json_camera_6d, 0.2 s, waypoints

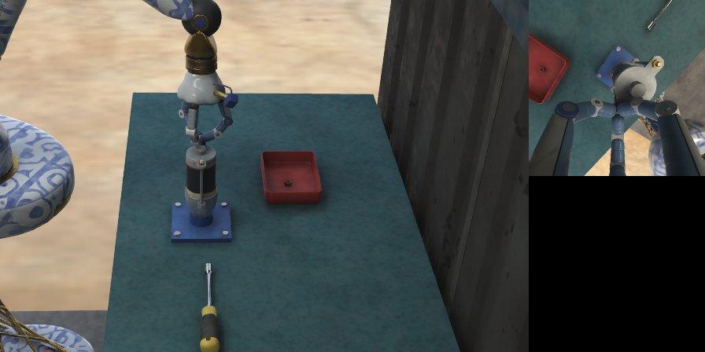R -124 -70 1735, -3 88 47, -98 7 -20, 5, tips 0 -10 133, 10 4 134, -8 6 133. Base. Camera 1113, 4 -82 -57
{"arm": {"position": [-0.124, -0.070, 1.735], "rotation": [0.208, 0.463, -0.862, -0.978, 0.069, -0.199], "gripper": 0.005, "thumb": [0.000, -0.010, 0.133], "index": [0.010, 0.004, 0.134], "middle": [-0.008, 0.006, 0.133]}, "base": [0.000, 0.000, 0.000]}

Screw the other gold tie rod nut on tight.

{"arm": {"position": [-0.124, -0.069, 1.735], "rotation": [0.211, 0.463, -0.861, -0.977, 0.068, -0.203], "gripper": 0.009, "thumb": [0.000, -0.013, 0.133], "index": [0.012, 0.005, 0.133], "middle": [-0.011, 0.007, 0.132]}, "base": [0.000, 0.000, 0.000]}
